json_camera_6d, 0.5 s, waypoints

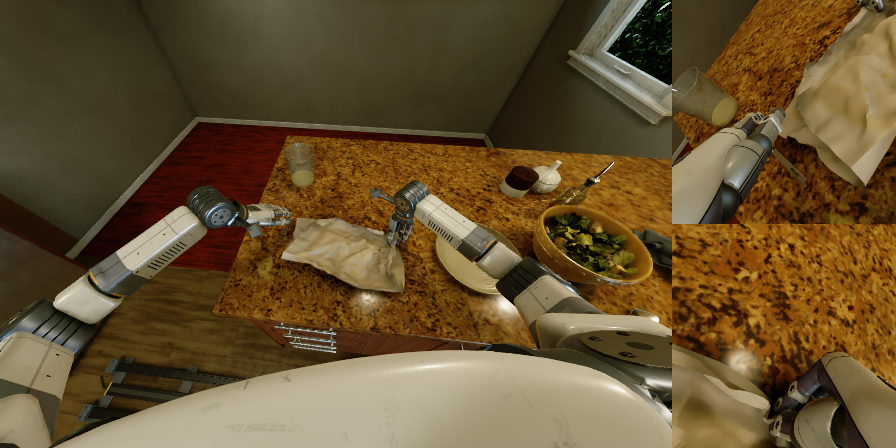R 189 53 790, -20 87 45, 37 -36 86, 0, tips 14 41 126, 20 50 125, 4 48 126, -12 47 122, -28 49 109. L -209 37 675, -7 66 74, -53 60 -59, 29, tips 56 -104 74, 27 -143 96, 4 -153 102, -18 -145 97, -40 -123 85. Base. Head -9 53. Camera 1598, 0 -60 -80
{"right": {"position": [0.189, 0.053, 0.790], "rotation": [-0.905, -0.343, 0.250, 0.372, -0.358, 0.856], "gripper": 0.000, "thumb": [0.014, 0.041, 0.126], "index": [0.020, 0.050, 0.125], "middle": [0.004, 0.048, 0.126], "ring": [-0.012, 0.047, 0.122], "little": [-0.028, 0.049, 0.109]}, "left": {"position": [-0.209, 0.037, 0.675], "rotation": [0.843, 0.441, -0.309, -0.533, 0.605, -0.592], "gripper": 0.029, "thumb": [0.056, -0.104, 0.074], "index": [0.027, -0.143, 0.096], "middle": [0.004, -0.153, 0.102], "ring": [-0.018, -0.145, 0.097], "little": [-0.040, -0.123, 0.085]}, "base": [0.000, 0.000, 0.000], "head": [-0.159, 0.926]}

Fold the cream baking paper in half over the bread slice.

{"right": {"position": [0.191, 0.057, 0.793], "rotation": [-0.905, -0.341, 0.255, 0.375, -0.354, 0.857], "gripper": 0.000, "thumb": [0.016, 0.064, 0.117], "index": [0.020, 0.038, 0.121], "middle": [0.005, 0.042, 0.122], "ring": [-0.012, 0.048, 0.122], "little": [-0.028, 0.049, 0.109]}, "left": {"position": [-0.165, 0.102, 0.656], "rotation": [0.930, 0.312, -0.194, -0.366, 0.842, -0.396], "gripper": 0.029, "thumb": [0.055, -0.104, 0.074], "index": [0.027, -0.144, 0.096], "middle": [0.004, -0.153, 0.102], "ring": [-0.018, -0.144, 0.098], "little": [-0.040, -0.122, 0.086]}, "base": [0.000, 0.000, 0.000], "head": [-0.161, 0.926]}
